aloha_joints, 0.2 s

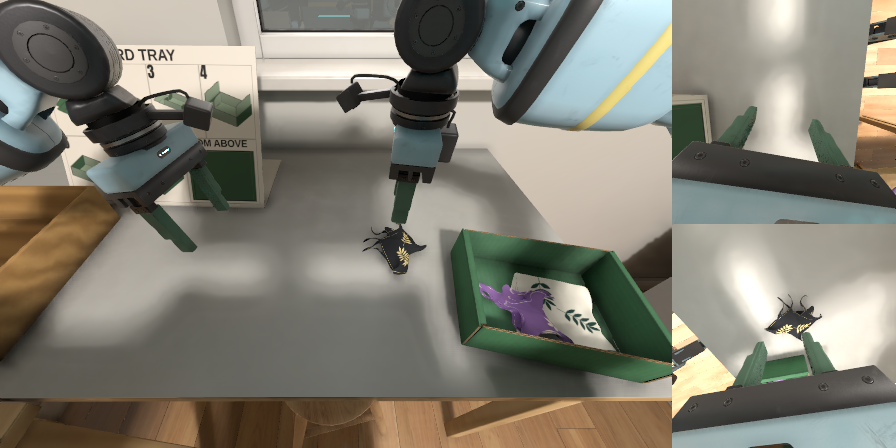R joints 141 25 -88 93 104 -99 -8, 526 -95 908, -1 -2 -100, 98 -22 -1, 50. L joints 123 46 -67 106 105 -100 -41, 497 188 894, -7 -25 -96, -97 23 1, 73. Torso joints 251. Base. Head 0 46. Camera 241 0 1152, 70 0 -72, 0 -100 0
[2.150, 0.808, -1.166, 1.846, 1.826, -1.739, -0.713, 0.67, 2.464, 0.438, -1.530, 1.628, 1.819, -1.724, -0.137, 0.46, 0.251, 0.000, 0.000, 0.000, -0.001, 0.799]

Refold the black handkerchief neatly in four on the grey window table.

[2.150, 0.808, -1.166, 1.846, 1.826, -1.739, -0.712, 0.67, 2.449, 0.398, -1.527, 1.584, 1.802, -1.714, -0.189, 0.46, 0.251, 0.000, 0.000, 0.000, -0.001, 0.798]
